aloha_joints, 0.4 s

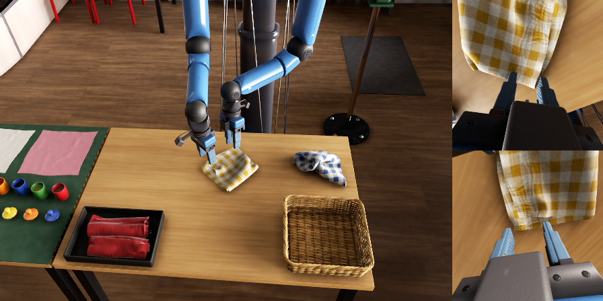R joints -11 7 80 6 -87 -129, 461 -120 76, -2 10 -99, 65 76 6, 48. L joints -48 1 83 -10 -80 9, 361 -39 62, 19 5 -98, -63 -76 -16, 35. Torso joints 827. Base. Camera 1449 165 1156, -68 -15 -72, -18 98 -3
[-0.837, 0.024, 1.450, -0.176, -1.390, 0.161, 0.37, -0.189, 0.115, 1.392, 0.100, -1.511, -2.252, 0.51, 0.827, 0.000, 0.000, 0.000]

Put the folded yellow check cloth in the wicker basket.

[-0.731, 0.030, 1.535, -0.091, -1.500, 0.034, 0.44, -0.248, 0.190, 1.351, 0.079, -1.553, -2.189, 0.51, 0.827, 0.000, 0.000, 0.000]
